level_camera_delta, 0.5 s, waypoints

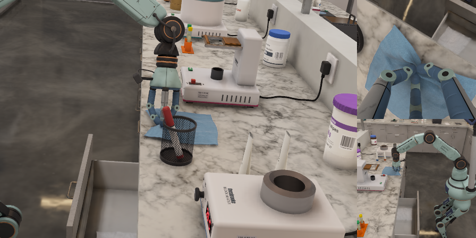R 15 572 1248, 2 94 -34, -3 34 94, 0, tips 0 -8 148, 9 3 146, -6 1 147. Camera 1488, 4 41 91, 99 -10 0

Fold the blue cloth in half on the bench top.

R502475500500501502509t500518490i480491488m520491486
